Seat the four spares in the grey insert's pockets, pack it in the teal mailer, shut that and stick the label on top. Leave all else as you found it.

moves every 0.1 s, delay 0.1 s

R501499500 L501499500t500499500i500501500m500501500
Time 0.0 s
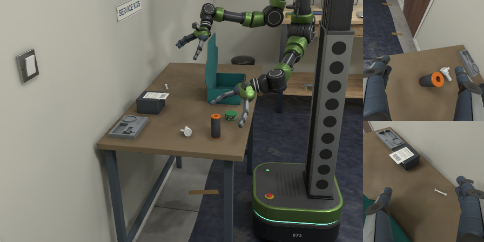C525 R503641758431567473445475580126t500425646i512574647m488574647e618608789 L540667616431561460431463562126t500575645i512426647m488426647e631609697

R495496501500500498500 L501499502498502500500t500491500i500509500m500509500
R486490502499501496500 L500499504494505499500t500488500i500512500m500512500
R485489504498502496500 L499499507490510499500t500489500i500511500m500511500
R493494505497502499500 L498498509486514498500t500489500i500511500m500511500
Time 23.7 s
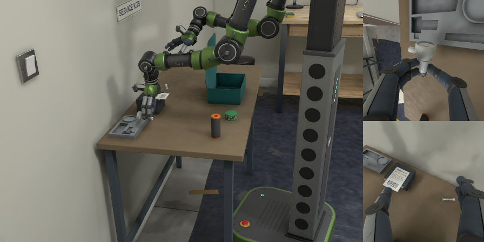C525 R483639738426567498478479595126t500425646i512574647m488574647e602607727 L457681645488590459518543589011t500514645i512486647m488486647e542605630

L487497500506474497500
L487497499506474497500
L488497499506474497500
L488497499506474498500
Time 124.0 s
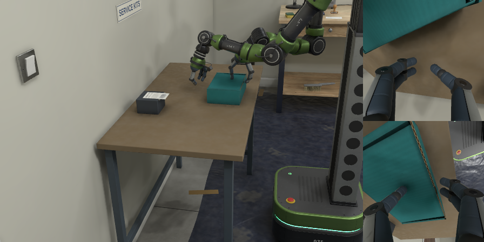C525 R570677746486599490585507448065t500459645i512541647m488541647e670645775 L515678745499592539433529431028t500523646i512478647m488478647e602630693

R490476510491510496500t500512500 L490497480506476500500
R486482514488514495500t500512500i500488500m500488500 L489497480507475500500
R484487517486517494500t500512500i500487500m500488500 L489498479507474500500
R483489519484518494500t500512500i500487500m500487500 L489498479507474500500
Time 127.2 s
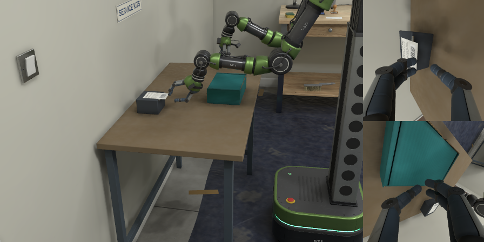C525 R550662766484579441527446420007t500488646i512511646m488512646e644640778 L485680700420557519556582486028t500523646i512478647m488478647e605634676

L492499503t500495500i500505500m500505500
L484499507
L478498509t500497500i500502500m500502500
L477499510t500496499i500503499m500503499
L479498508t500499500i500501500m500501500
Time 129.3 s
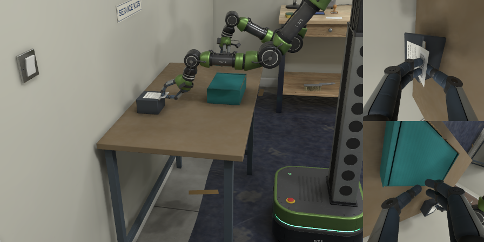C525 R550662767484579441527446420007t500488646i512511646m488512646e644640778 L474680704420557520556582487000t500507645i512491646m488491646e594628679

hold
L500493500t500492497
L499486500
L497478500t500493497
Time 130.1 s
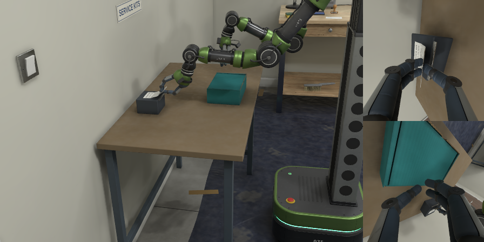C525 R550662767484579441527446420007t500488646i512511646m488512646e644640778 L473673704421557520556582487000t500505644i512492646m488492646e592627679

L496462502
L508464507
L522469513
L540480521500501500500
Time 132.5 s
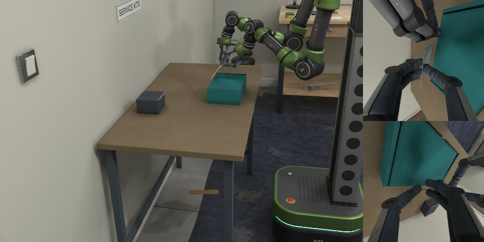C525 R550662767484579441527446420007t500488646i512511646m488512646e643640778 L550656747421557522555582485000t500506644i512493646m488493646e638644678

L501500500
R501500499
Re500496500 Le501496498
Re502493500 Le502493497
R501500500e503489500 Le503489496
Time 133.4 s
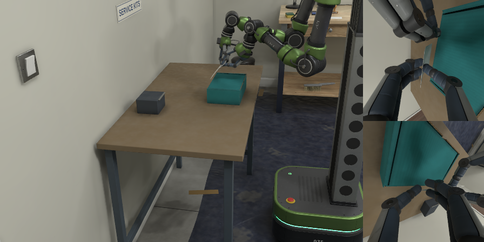C525 R550662767484579441527446420007t500488646i512511646m488512646e645635778 L550657747421557522555582485000t500506644i512493646m488493646e639638677

Re506476500 Lt500494498i500508496e505475494
Re506474500 Le505473494
Re505473500 Le505472494
Re505472500 Le505472495
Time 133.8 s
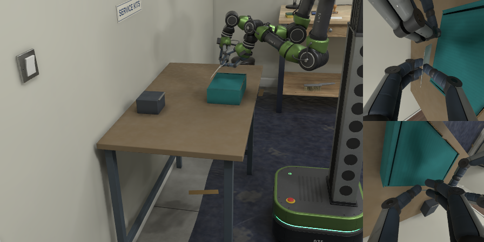C525 R550662767484579441527446420007t500488646i512511646m488512646e647627778 L550657747421557522555582485000t500506644i512493646m488493646e641630675

Re504472500 L501500499e504472495
Re504472500 Le503472496
Re503472500 Le503472497
Re502472500 Le502472497
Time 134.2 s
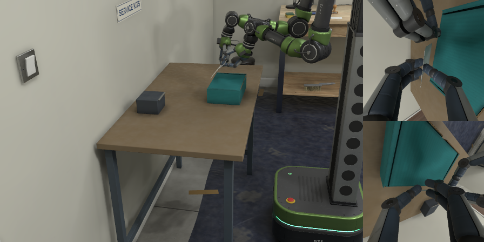C525 R550662767484579441527446420007t500488646i512511646m488512646e649621778 L550657747421557522555582485000t500506644i512493646m488493646e641623674

Re501473500 Le502473498
Re501475500 L501499499e501475498
Re500479500 Le501479499
Re500483500 Le500483499
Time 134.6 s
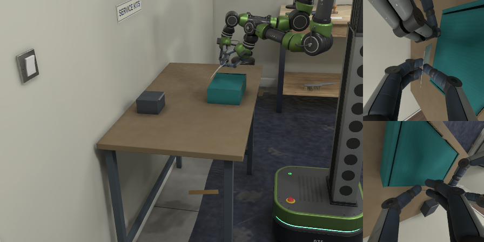C525 R550662767484579441527446420007t500488646i512511646m488512646e650611778 L550657747421557522555582485000t500506644i512493646m488493646e642613673

R501498499
Re499491500 L501498500e500491500
hold
hold
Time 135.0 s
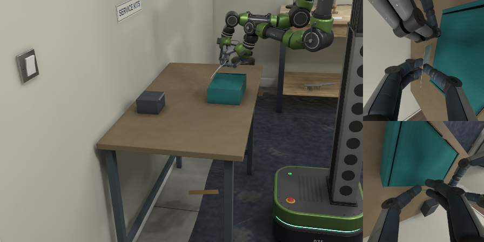C525 R550662767484579441527446420007t500488646i512511646m488512646e650608778 L550657747421557522555582485000t500506644i512493646m488493646e642610673

R501499500
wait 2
R501500498499501497500 L508504498
R500502495498502493500 L515509496501500501500
R499503491497503490500 L521515494
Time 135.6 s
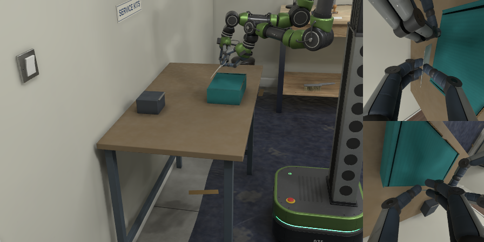C525 R550662766484579441526445420007t500488646i512511646m488512646e649607778 L551657747421557522555582485000t500506644i512493646m488493646e643610672

R498505488496503487500 L522517494
R496506483495504485500 L522520493
R494508479495505484500 L520521494
R492510475495505483500 L518522495
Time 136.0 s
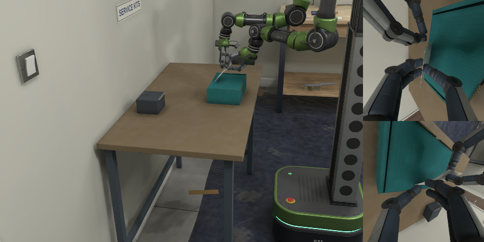C525 R549664763492578438516440422007t500488646i512511646m488512646e643605778 L556662745420556522555583486000t500506644i512493646m488493646e646610669

R492512472495504484500 L514521496
R492513470495504485500 L512519497
R492515470495504486500 L509517497
R494516474496503489500 L507514498
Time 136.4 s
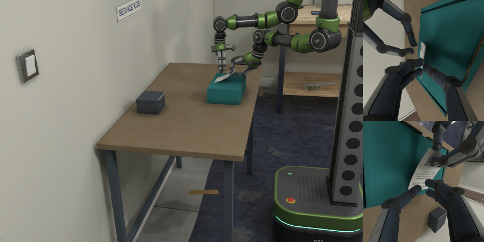C525 R547668755502575434502434425007t500488646i512511646m488512646e631601777 L561669744420556522555583486000t500506644i512493646m488493646e648610666

R495517479497502492500 L505511498
R498517487499501495500 L503507499
R499515493 L503504499t500496498i500506497m500506497
R501512497 L502501500t500499499i500502499m500502499
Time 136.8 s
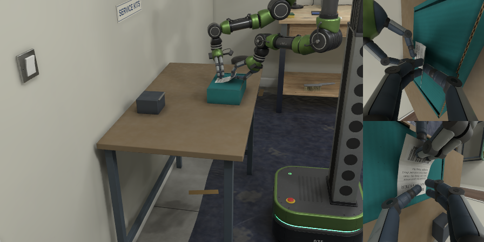C525 R545674748508572431492431428007t500488646i512511646m488512646e621595775 L563673743420556522555583486000t500506644i512493646m488493646e648610666

R501509499 L501499500t500501500i500499500m500499500
R502508500 L500497501t500502500i500498500m500498500
L498496501499500499500t500503500i500496500m500496500
R501505499t500494502 L496496501498500493500t500504500i500495500m500495500
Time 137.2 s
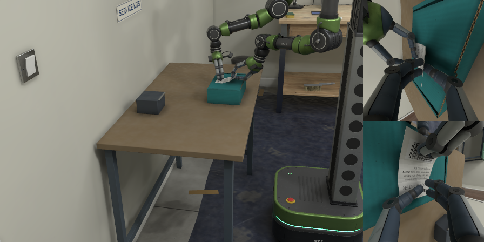C525 R544676748508572431492432428001t500493643i512511646m488512646e619594775 L563673743420556522555583486000t500508644i512492646m488491646e648610666

Rt500491503 L495497501496500485500t500509500i500494500m500494500
Rt500489504 L496499501494500479500t500510501i500495501m500495501
Rt500488505 L496500501493501476500t500510501
Rt500486505 L497501501493501475500t500507501
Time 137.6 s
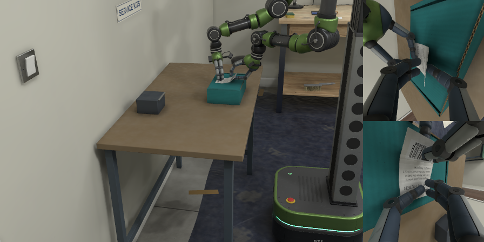C525 R544676748508572431492432427000t500494642i512511646m488512646e619594775 L562672744428566520564575483012t500515645i512486646m488486646e645610670

Rt500485506 L497501501494500475500i500499500
Rt500484506 L497502501494500475500i500499500
Rt500483506 L498502500494500476500t500500501
Rt500482506 L499502500495500482500t500499500
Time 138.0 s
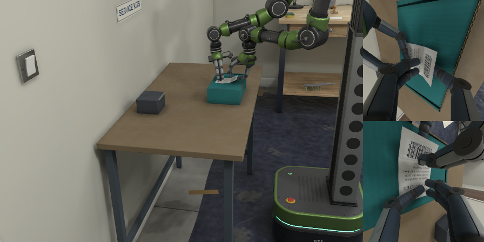C525 R544676748508572431492432427001t500493643i512511646m488512646e619594775 L561674744448584515581554478020t500521645i512485647m488485647e637609678

Rt500481506 L501501499t500498500
Rt500480506 L503500499t500497500
Rt500479506 L504500498t500497500
Rt500478506 L505500498t500497500
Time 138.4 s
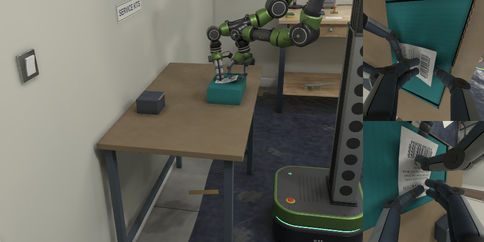C525 R544676748508572431492432428002t500493643i512511646m488512646e619594775 L562674744461591511588540476018t500520646i512484647m488485647e630607683

Rt500477506 L505500498
Rt500476506 L506500498
Rt500476507 L508499498
Rt500475507 L512499496t500502500
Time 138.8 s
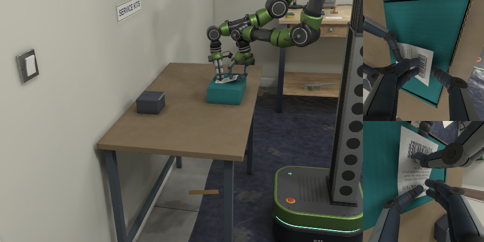C525 R544676747508572431492432428003t500491644i512511646m488512646e619594775 L563675743461592511588540476013t500514645i512484647m488485647e631607683

Rt500474507 L514499496
Rt500474506 L511500497t500501500
Rt500474506 L506500498
R503508500t500474506
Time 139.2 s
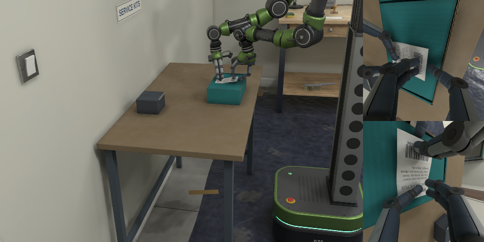C525 R544675747508572431492432428005t500490645i512511646m488512646e619594775 L567674742461592511588540476015t500517645i512484647m488485647e634608681

Rt500473506
hold
Rt500472506
hold
Rt500471505
L499500500
Rt500470505 L498501501
hold
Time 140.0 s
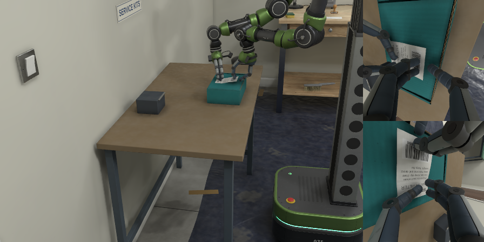C525 R544675747508572431492431428005t500489645i512511646m488512646e619594775 L567674742461592511588540476015t500517645i512484647m488485647e634608680

Rt500470506
hold
Rt500469505 L500500500
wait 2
R503503501 L505497494501500504500t500508500i500492500m500491500
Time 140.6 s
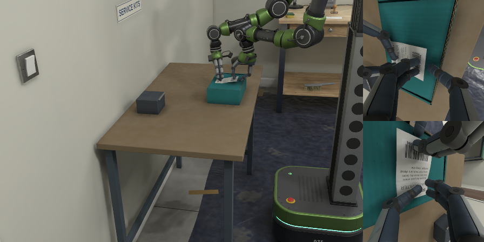C525 R544675747508572431492431428006t500489645i512511646m488512646e619594775 L567675742461592511588540476015t500517645i512484647m488485647e634608681

R503497500t500469505 L509492487502500508500t500517500i500483500m500483500
R505494499 L513483477503500512500t500519500i500481500m500481500
R507493496t500471505 L514472470504500515500t500513500
R511498492t500475504 L512462465505500517500i500493500
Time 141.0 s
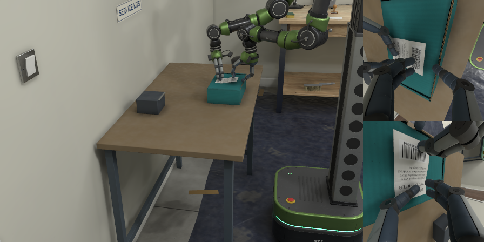C525 R544673746508572431492431428014t500480647i512511646m488512646e621595774 L569672738454588513585548477047t500533646i512469647m488469647e642610672

R514504488t500481503 L508456463505500517500
R514513489500501499500t500486502 L505455463504500517500
R512520491t500489502 L504458466504500515500
R509521494t500491502 L502466472503500513500
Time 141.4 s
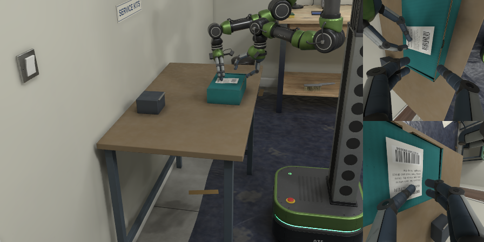C525 R546672744507572431492432427019t500475649i512511646m488512646e623596774 L571660728441579517576561479054t500536646i512465647m488465647e652609663

Rt500491502 L501474479502500509500
R506509495t500488503 L500484487501500506500
R505500496t500486504
R506495499
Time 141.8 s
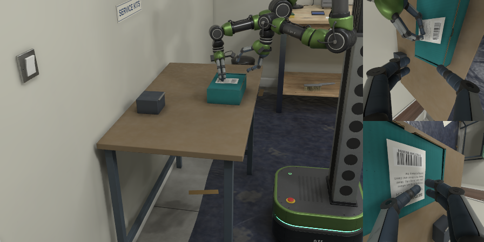C525 R547675744507572431492432427009t500486646i512511646m488512646e623596774 L571651721432571519569570481055t500536646i512465647m488465647e660608656

R507493504t500487504
R509497512
R509502518t500492502
R508510517t500496501
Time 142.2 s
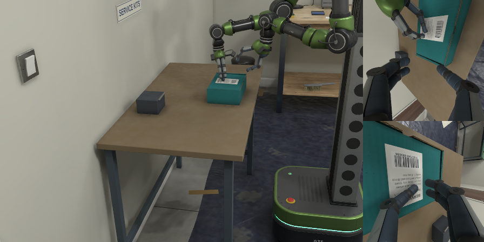C525 R548673744508572431491432428015t500480648i512511646m488512646e625598774 L571650720432570519568571481055t500536646i512465647m488465647e661608655

R506516513t500497501
R504516507t500497501
hold
R502503501t500490503
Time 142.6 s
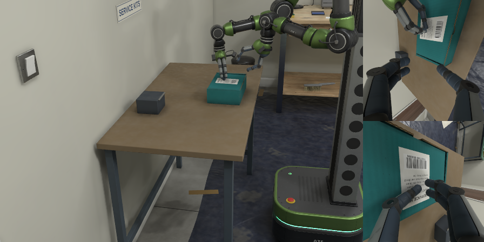C525 R549675749508572431491431428004t500491645i512511646m488512646e625598775 L571650720432570519568571481055t500536646i512465647m488465647e661608655

R503496500t500487503
R508491499t500486503
R514490498t500487503
R524495495t500490502
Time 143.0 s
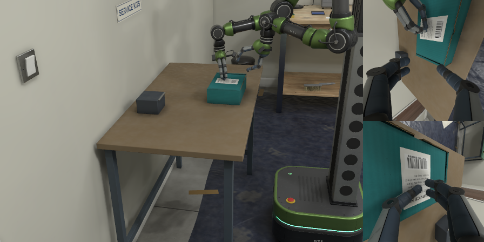C525 R550674749508572431491431428010t500485646i512511646m488512646e628599775 L571650720432570519568571481055t500536646i512465647m488465647e661608655

R530501493t500494502 L502499500
R527510493t500497501
R519516495t500499500
R511517498t500499500
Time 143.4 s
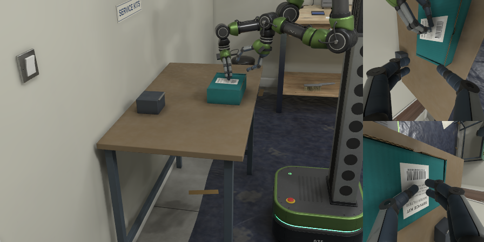C525 R557674747507572431491432428011t500484646i512511646m488512646e635603775 L571650720432570519568571481055t500536646i512465647m488465647e661608655

hold
R505503499t500493503
R504494497t500490505
R503489493t500488505
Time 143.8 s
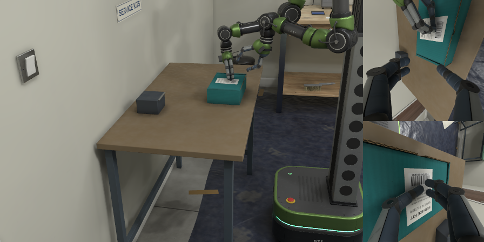C525 R558676747507572431491432428002t500492643i512511646m488512646e636603775 L571650720432570519568571481055t500536646i512465647m488465647e661608655

R502488490t500489504
R499493485t500492503
R497500482t500496501
R497509484t500500501
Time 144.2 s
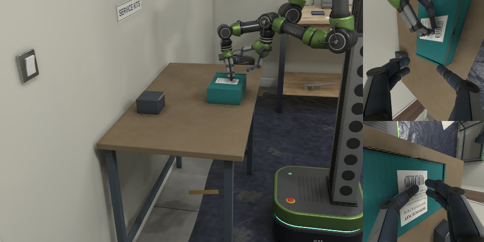C525 R558673744508572431491432428013t500481648i512511646m488512646e636603774 L571650720432570519568571481055t500536646i512465647m488465647e661608655

R498516489t500502500
R499517495t500501500
R501514497
hold
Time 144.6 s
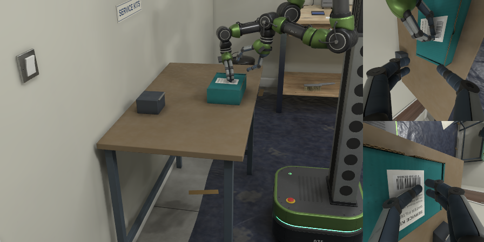C525 R557676741508572431491431428002t500492644i512511646m488512646e634602773 L571650720432570519568571481055t500536646i512465647m488465647e661608655

Rt500489504
Rt500486504 L500500499
Rt500484505
Rt500483506
Rt500481506
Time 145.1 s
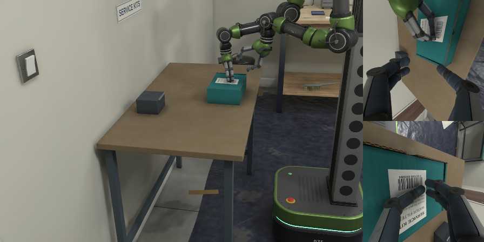C525 R557677741508572431491432428000t500494642i512511646m488512646e633602773 L571650720432570519568571481055t500536646i512465647m488465647e661608655

Rt500480507
Rt500479507
Rt500478507
Rt500477507 L500500499
Rt500475507
Rt500474508
Rt500473508
hold
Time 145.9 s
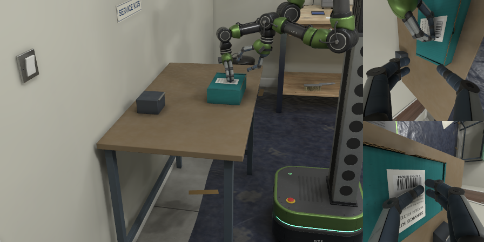C525 R557676741507572431491431428002t500492643i512511646m488512646e633602773 L571650720431570519568571481055t500536646i512465647m488465647e661608655

Rt500472507
Rt500472507
R502503499500499501500t500471507
R502492499501498504500t500470507
R505481502503497508500t500461504i500508500m500508500
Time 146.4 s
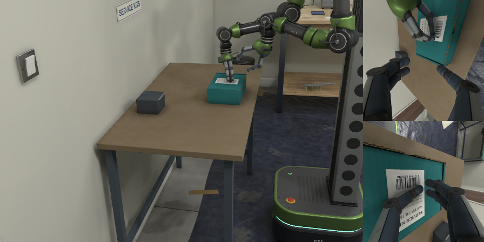C525 R556676740507572431492431428004t500490645i512511646m488512646e634602773 L572650720431570519568571481055t500536646i512465647m488465647e661608655

R510472508504497511500t500455499i500517500m500517500
R518465518505496515500t500453494i500521500m500521500
R528460528506495518500t500466494i500518500m500518500
R534457534506494520500t500486496
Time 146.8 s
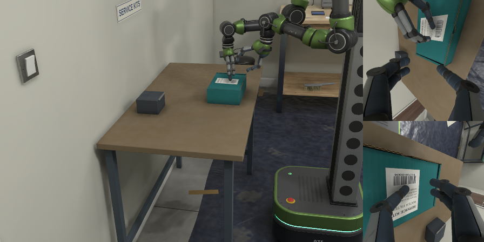C525 R559667743501576434503434425065t500446646i512528647m488528647e647607774 L571650720432570519568571481055t500536646i512465647m488465647e661608655

R536456536506494521500t500516501
R533461532506495519500t500524502
R526469525505496515500t500522502
R518479518503497511500
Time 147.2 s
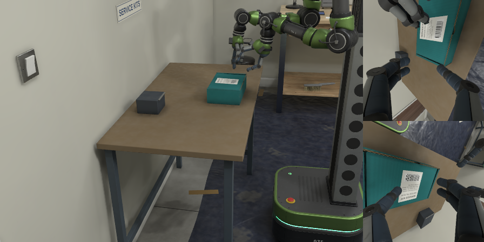C525 R569655753488578439521442421063t500455645i512535647m488535646e666610776 L571650720432570519568571481055t500536646i512465647m488465647e661608655

R510488510
hold
hold
hold
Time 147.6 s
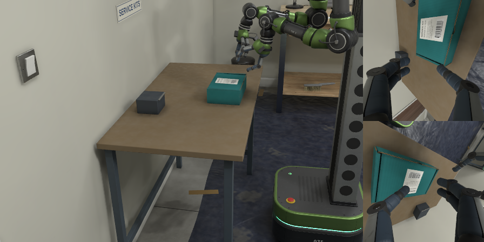C525 R572651757484579440526445421055t500463646i512535647m488535646e671610776 L571650720432570519568571481055t500536646i512465647m488465647e661608655

hold
hold
hold
hold
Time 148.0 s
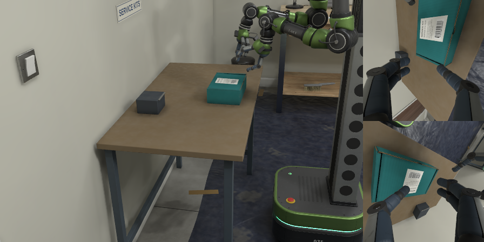C525 R572651757484579440527445421055t500463646i512535647m488535646e671610776 L571650720432570519568571481055t500536646i512465647m488465647e661608655

hold
hold
hold
hold
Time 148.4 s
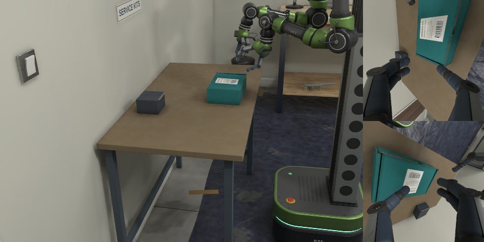C525 R572651757484579440526445421055t500463646i512535647m488535646e671610776 L571650720432570519568571481055t500536646i512465647m488465647e661608655

done
